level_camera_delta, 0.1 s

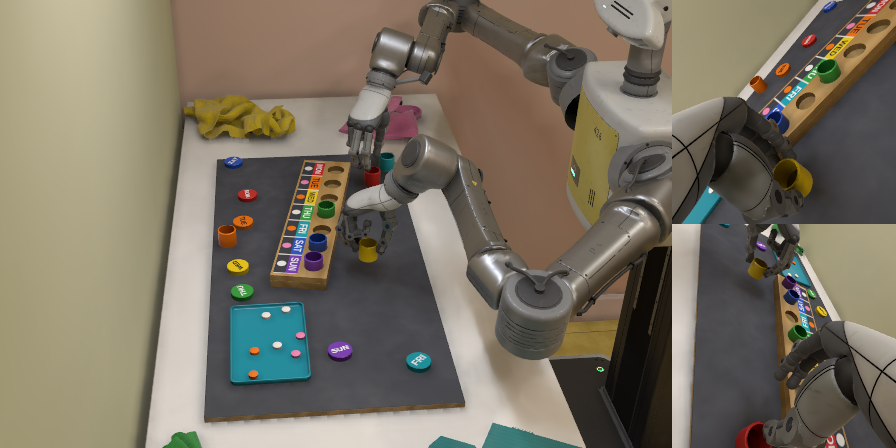R 76 922 1698, 0 100 0, -52 0 -85, 44, tips 14 21 134, 26 81 136, 6 81 136, -11 43 71. L 62 941 1396, 1 100 0, 93 -1 -36, 29, tips 15 -27 134, 26 -72 136, 7 -72 136, -11 -44 66. Base. Camera 1015, 0 54 84, 100 0 0

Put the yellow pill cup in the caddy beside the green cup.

R515500539500491499501t500499500i500500500r500500500 L482495553500500500485t500494499i500502499m500502500r500500500 B500500500
